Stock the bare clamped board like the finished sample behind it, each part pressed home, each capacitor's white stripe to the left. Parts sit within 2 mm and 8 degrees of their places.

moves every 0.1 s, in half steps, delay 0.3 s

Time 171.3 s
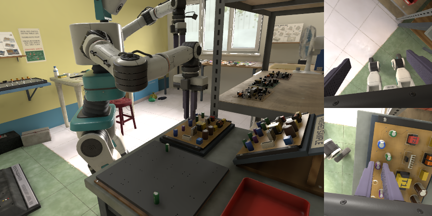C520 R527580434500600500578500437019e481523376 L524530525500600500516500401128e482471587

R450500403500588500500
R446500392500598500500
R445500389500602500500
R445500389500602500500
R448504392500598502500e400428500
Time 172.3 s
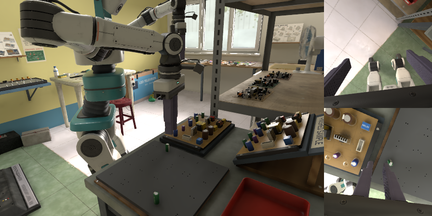C520 R504575387500600501445501417023e434491364 L524530524500600500516500401128e482471587

hold
hold
R502520502
R502540502
R502540500
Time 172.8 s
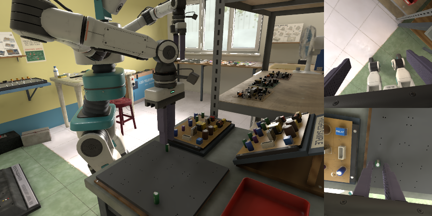C520 R503579384500600500437500423023e433491364 L524530525500600500516500401128e482471587

R500526498
R500512500
hold
R500500500
R500500500500500498477
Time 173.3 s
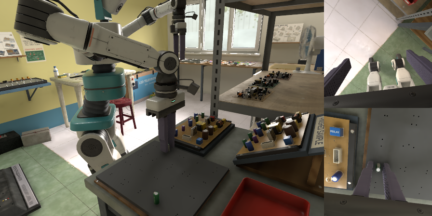C520 R503587384499600500437500422023e436492364 L524530524500600500516500401128e482471587

hold
R500500500500500500500
hold
hold
hold
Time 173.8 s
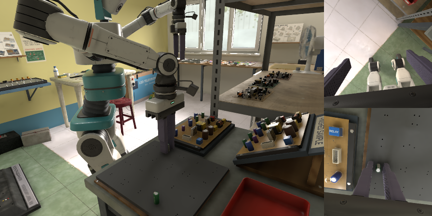C520 R503587384500600500437500422017e436492364 L524530525500600500516500401128e482471587

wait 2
R500478500
R502456502500498500500
R504440511500488500500
R509436525500474500500
R517458545500450500500
